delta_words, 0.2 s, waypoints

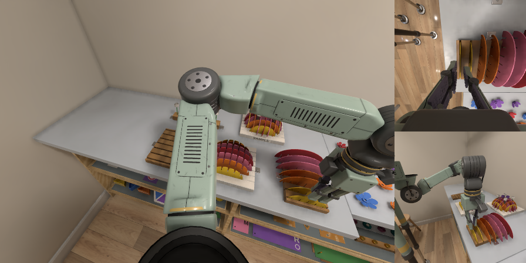R 343 430 193, 0 100 0, 30 0 95, 14. Base. Camera 514, 0 70 72, 100 0 0

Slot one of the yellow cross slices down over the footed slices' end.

R right 1 down 6 tipaway 0 B500500500
